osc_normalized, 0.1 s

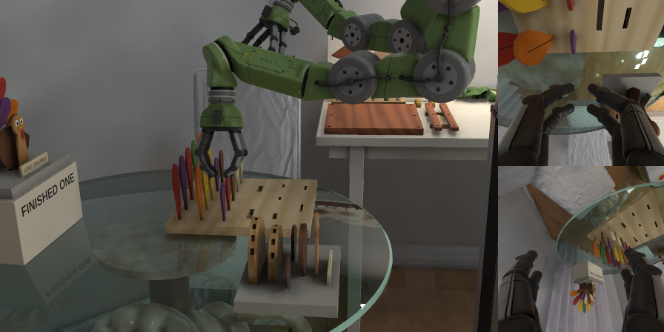R 540 -440 331, 40 39 -83, -69 72 0, 126, tips 18 -74 147, 18 74 147, -18 74 147, -18 -74 147. L 550 127 169, 1 28 -96, -100 5 1, 19, tips 18 17 147, 18 -18 147, -18 -18 146, -18 18 147. Base. Camera 259 1484 651, 16 -93 -32, -99 -15 -3

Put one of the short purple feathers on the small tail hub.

[0.000, 0.000, 0.000, 0.000, 0.000, 0.000, -1.00, 0.000, 0.000, 0.000, 0.000, 0.000, 0.000, 0.000, 0.000, 0.000, 0.000, 0.000, 0.000, 0.019, -0.119, -0.024, 0.031, 0.003, 0.026, 0.70, 0.000, 0.000, 0.000, 0.000, 0.000, 0.000, 0.000, 0.000, 0.000, 0.000, 0.000, 0.000, 0.000, 0.000, 0.000]
